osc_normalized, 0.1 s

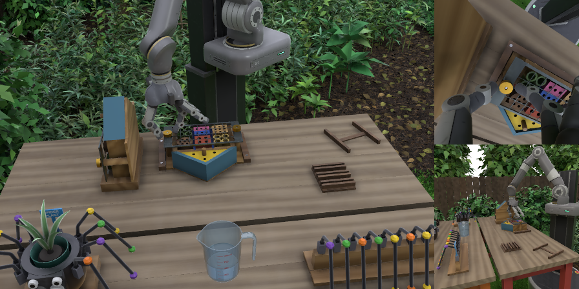R 174 -437 107, -1 0 -100, 17 99 0, 34, tips 0 -30 176, 30 124 157, 0 27 178, -30 122 159. Base. Camera 1219 -1091 863, -64 53 -56, 65 76 -4

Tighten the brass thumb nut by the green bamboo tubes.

[0.003, -0.005, -0.007, 0.035, -0.019, -0.009, 0.68, 0.000, 0.006, 0.000, 0.000, 0.000, 0.000, 0.000, -0.006, 0.000, 0.000, 0.000, 0.000, 0.000, 0.000, 0.000]
